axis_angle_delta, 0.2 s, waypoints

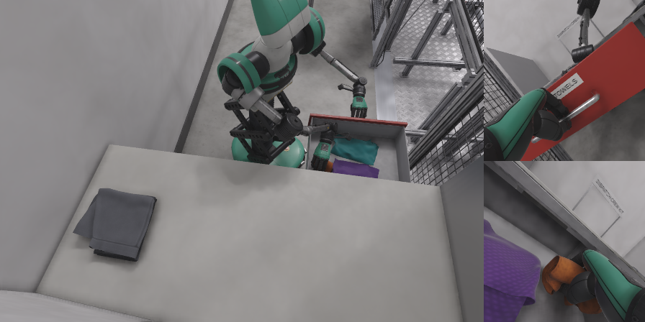R 457 -63 706, 24 -46 -85, 39 -76 52, 5, tips 13 38 123, 21 57 126, 4 58 126, -13 52 122, -28 52 109. L 394 281 721, 37 -52 -77, -44 63 -64, 0, tips 16 -39 124, 22 -52 125, 5 -50 125, -14 -53 122, -28 -54 110. Base. Camera 709 -722 1950, -40 29 -87, 68 72 -8

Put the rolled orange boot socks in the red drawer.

right position: -0.1 0.2 0.0; rotation: 0.98 -0.07 -0.18 0.6; gripper: 0.0; thumb: 0.3 0.5 -0.2; index: 0.0 0.2 -0.1; middle: 0.0 0.8 0.0; ring: 0.0 0.9 0.0; little: -0.2 1.6 0.3
left position: 0.1 0.1 0.3; rotation: 0.15 0.70 0.70 1.2; gripper: 0.0; thumb: 0.3 -3.4 -1.8; index: -0.1 1.0 -0.4; middle: 0.0 0.1 -0.1; ring: 0.1 0.4 -0.2; little: 0.2 0.8 -0.3
base: 0.0 0.0 0.1
